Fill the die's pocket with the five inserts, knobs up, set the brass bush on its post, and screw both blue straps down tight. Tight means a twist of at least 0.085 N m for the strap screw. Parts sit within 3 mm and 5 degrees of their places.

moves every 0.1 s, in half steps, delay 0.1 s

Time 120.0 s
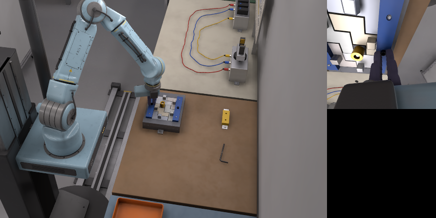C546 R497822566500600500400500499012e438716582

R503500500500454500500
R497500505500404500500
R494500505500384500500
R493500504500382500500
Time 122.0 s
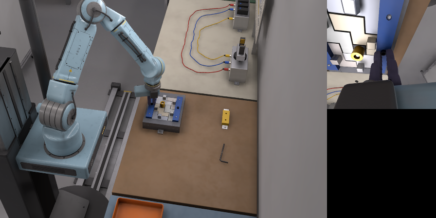C546 R497822566500600500400500493011e439715581

R501500501500452500500
R497500505500404500500
R496500504500384500500
R493500504500380500500e518470451
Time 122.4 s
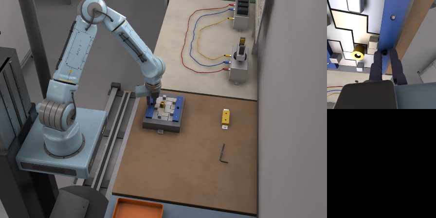C546 R497822566500600500409500458015e442711574

R491500502500380500500e517474453
R491500502500382500500e518476451
R492498500500380500500e520478450
R493498495500390500485
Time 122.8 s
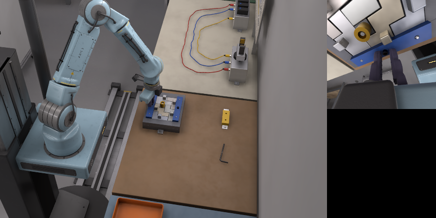C546 R496822567500600500467500406015e445707566

R496500496500432500500
R500500494
hold
hold
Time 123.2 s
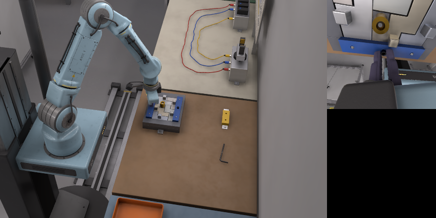C546 R495822566500600500519500402009e448704560

R500500500
hold
hold
R501500501500548500500
R503500503500598500500
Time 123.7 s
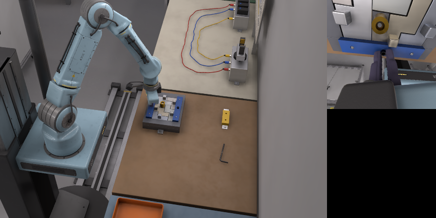C546 R495822566500600500518500402009e448704560

R505500503500616500500e476520551
R504500502500618500500
R506500500500618500500
R504500499500616500500
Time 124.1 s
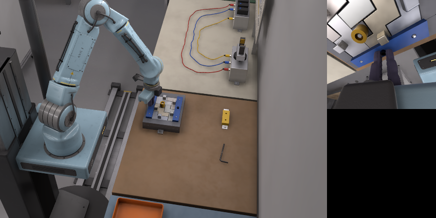C546 R496822566500600500433500425009e442709572

R504500499500620500500e478536557
R506500497500612500515
R506500497500568500507
R506502500500516500500
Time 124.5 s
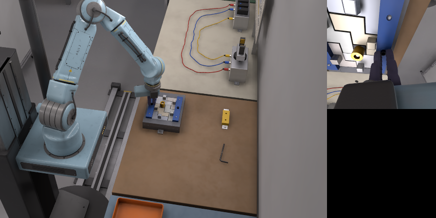C546 R497822566500600500400500492009e439715581

R501502501500454500500
R497500505500406500500
R496498504500384500500
R493500504500380500500e517470450
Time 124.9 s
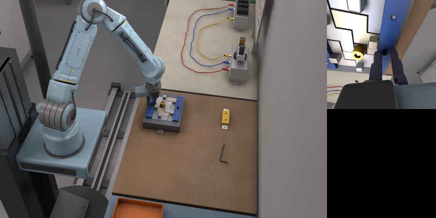C546 R497822566500600500409500458016e442711574

R491500502500380500500e517472453
R490498501500382500500e518474451
R493498498500380500500e520476450
R493500495500390500485
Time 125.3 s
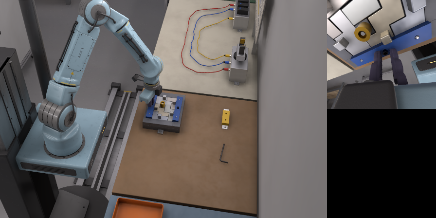C546 R496822567500600500467500406016e445706566

R496500496500430500500
R499500496500484500500
R501500501500546500500
R504500502500596500500
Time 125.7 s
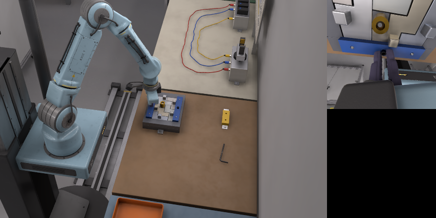C546 R495822566500600500513500401009e447705561

R505500503500618500500e476520551
R504500502500620500500
R506500500500620500500
R504500499500618500500
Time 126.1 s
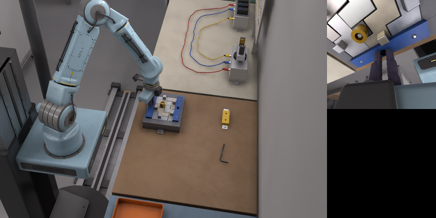C546 R496822566500600500433500426009e442709572

R506500497500618500500e478536557
R504500496500610500514
R506500497501568499506
R504502499500516500500
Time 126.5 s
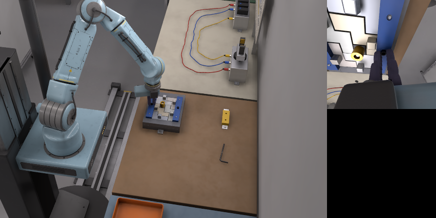C546 R497822566500600500400500492012e439715581

R501502501500452500500
R497500505500404500500
R496498504500384500500
R493500504500380500500e517470453
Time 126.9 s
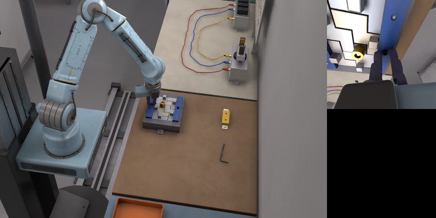C546 R497822566500600500405500468015e441713577

R491500502500380500500
R490500501500382500500
R493498498500384500500
R493498498499390499485
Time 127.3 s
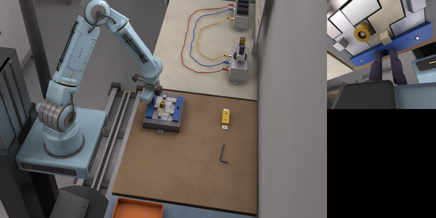C546 R496822567500600500467500406015e445707566

R496500496499430499500
R500500494500484500500
R503500500501548501500
R504500502500596500500e481516541
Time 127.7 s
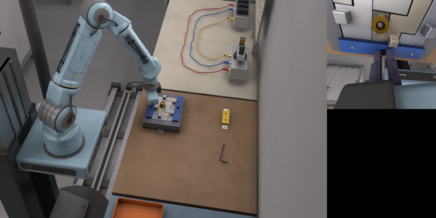C546 R495822566500600500513500401009e447704561

R505500503500616500500
R505500503500622500500
R506502500500618500500
R504502499500618500500e478532557
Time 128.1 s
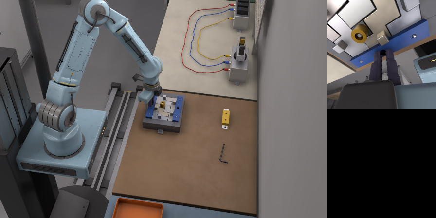C546 R496822566500600500433500426009e442709572

R506502497500618500500
R504502496500610500514
R506502497501568499506
R504502499500514500500
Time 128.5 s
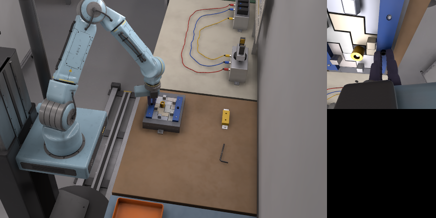C546 R497822566500600500400500493011e439715581

R501500501500454500500
R497500505500406500500
R496498504500384500500e517468453
R493498504500380500500
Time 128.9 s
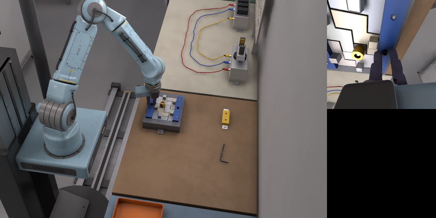C546 R497822566500600500410500457015e442711575

R491500502500382500500
R492500500500382500500
R492500500500382500500
R493498498499390499485
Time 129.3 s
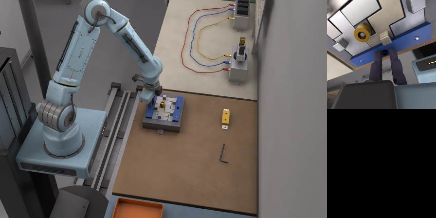C546 R496822567500600500467500406015e445707566

R497498494499432499500
R500500494500478500500
hold
hold
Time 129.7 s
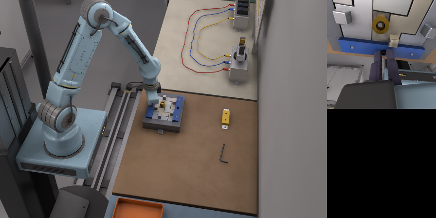C546 R495822566500600500520500402009e448704559

hold
R500500500500500500500
hold
hold
R501500501500550500500e489508526
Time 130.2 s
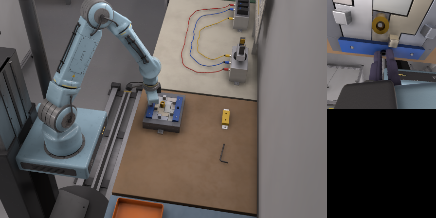C546 R495822566500600500519500402009e448704559

R503500503500600500500
R504500502500618500500
R504500502501618501500
R506500500501620501500e479530554
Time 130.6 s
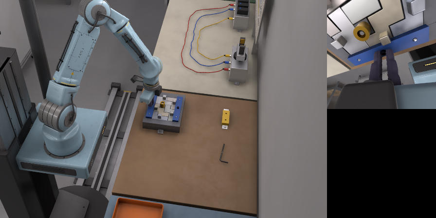C546 R496822566500600500442500419009e443708569

R504500499501618501500
R506502497500618500500
R504502496500612500514
R506500497500568500506
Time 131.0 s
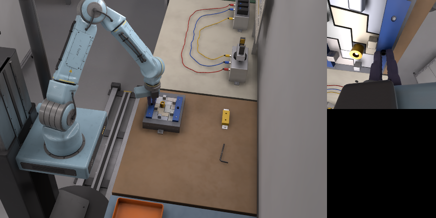C546 R497822566500600500400500492009e439715581

R506502500500516500500
R501502501500454500500
R497500505500404500500
R496498504500382500500e517468453
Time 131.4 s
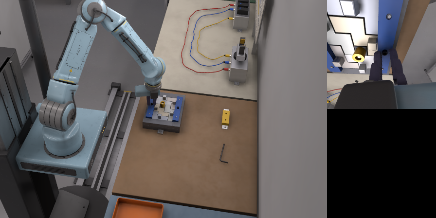C546 R498822566500600500402500478015e440715580

R493498504500380500500
R491500502500380500500
R492500500500384500500
R492500500500382500500
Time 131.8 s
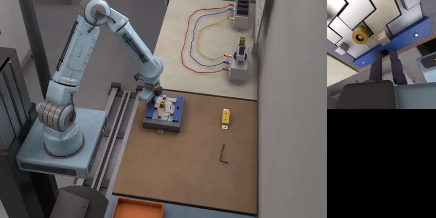C546 R496822567500600500456500410015e444708569

R493498498500388500485
R497498494500432500500
R500500494500484500500
R501502499500548500500e489508523
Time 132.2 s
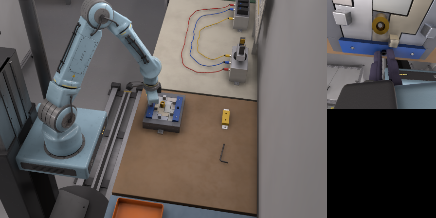C546 R495822566500600500518500402009e448704559

R503502503500596500500
R504502502500618500500
R504502502500622500500
R506502500500620500500
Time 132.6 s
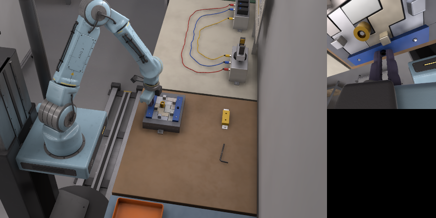C546 R496822566500600500452500412009e445707566

R504502499500620500500e478534560
R504502499500620500500
R504502496500612500514
R506502497501572501506
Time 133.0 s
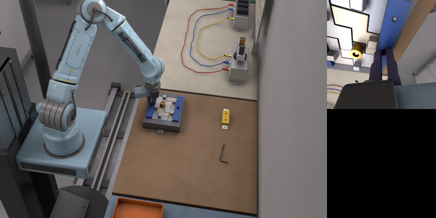C546 R497822566500600500400500492010e439715581

R506502500500518500500
R503500503500456500500
R497500505500406500500
R496500504501384499500e517466450
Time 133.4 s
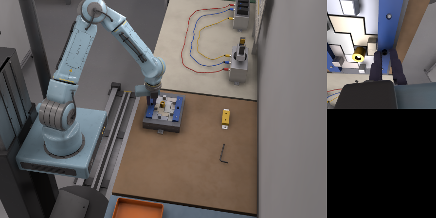C546 R498822566500600500403500478015e440715580

R493498504500382500500
R491498502500382500500
R492500500500380500500
R490500498500382500500
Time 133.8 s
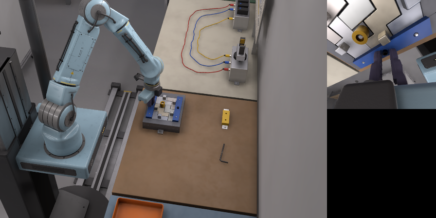C546 R496822567500600500466500406015e445707566

R493500498500388500485
R497498494500432500500
R500500494500486500500
R501500501500546500500e487508525
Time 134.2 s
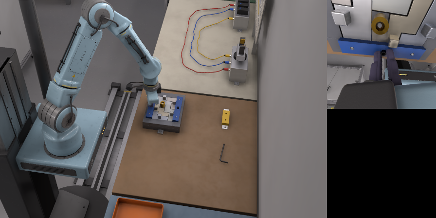C546 R495822566500600500518500402009e448704560

R504500502500594500500
R504500502500616500500
R506500500500620500500
R506500500500620500500
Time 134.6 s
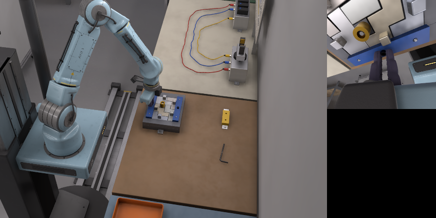C546 R496822566500600500452500412009e445707567

R504500499500620500500e477532558
R506500497500620500500
R504500496500610500514
R506500497500570500506
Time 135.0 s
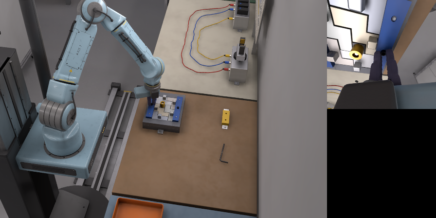C546 R497822566500600500401500483009e440713578

R504502499500516500500
R501502501500452500500
R497500505500404500500
R494500505500384500500e517468450
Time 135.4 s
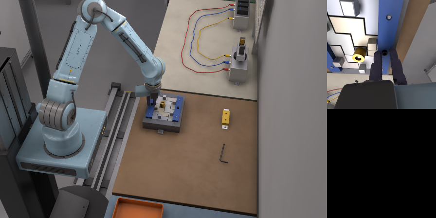C546 R498822566500600500402500478015e440715580

R493500504500380500500e518472451
R491500502500380500500e518472451
R493500501500382500500
R493500498500382500500
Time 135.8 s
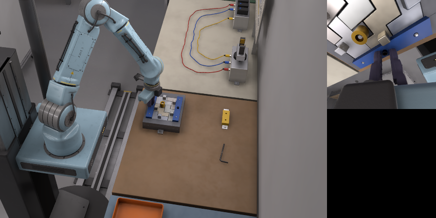C546 R496822567500600500456500410015e444708569

R493498495500390500485
R496498496500430500500
R499500496
hold
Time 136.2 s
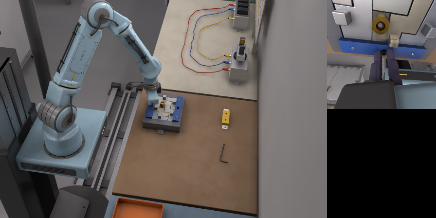C546 R495822566500600500519500402009e448704560

hold
hold
R500500500500500500500
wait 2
R501500501500550500500
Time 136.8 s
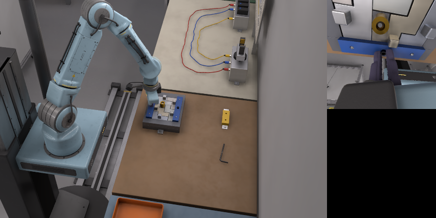C546 R495822566500600500519500402009e448704560

R503500503500600500500e478516544
R505500503499618499500
R506500500500620500500
R506500500500620500500
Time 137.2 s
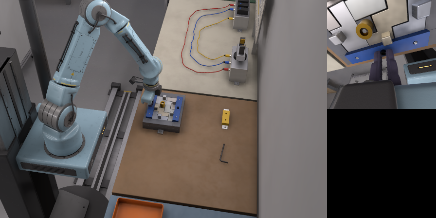C546 R496822566500600500462500408009e444707567

R506500497500618500500
R506500497500618500500e478536557
R504500496500610500514
R506500497501570499506
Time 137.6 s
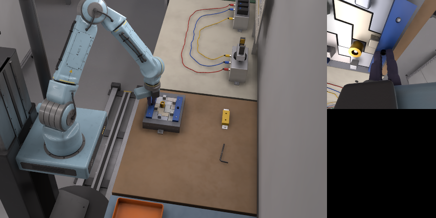C546 R497822566500600500404500472009e440713578

R504502499500516500500
R501502501500454500500
R497500505500404500500
R496498504500384500500
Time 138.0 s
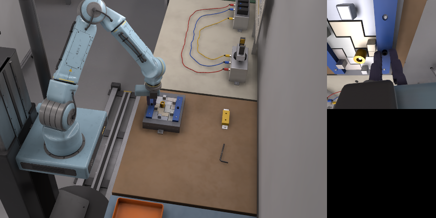C546 R498822566500600500403500478015e441713577

R493500504500382500500e517470453
R491500502500380500500
R492500500500382500500
R493498498499382499500
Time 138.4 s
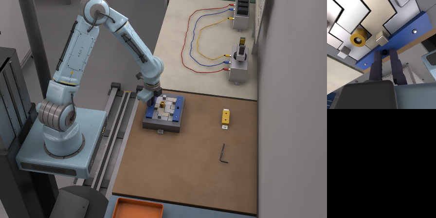C546 R496822567500600500447500415015e444708569

R493498498499390499485
R495500497500432500500
R500500494500484500500
R501500499500546500500
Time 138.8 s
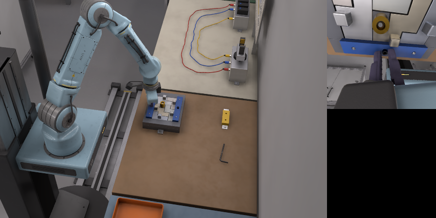C546 R495822566500600500517500402010e448704560

R504500502500596500500e482516543
R504500502500616500500
R504500502500620500500
R506500500501620501500
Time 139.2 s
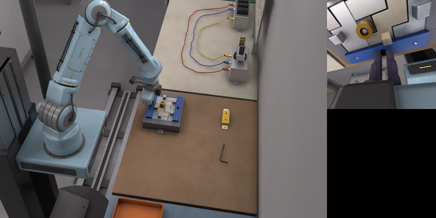C546 R496822566501600499452500412009e443708570

R504500499501620501500e477534555
R506500497500618500500
R504500496500610500514
R506500497501570499506
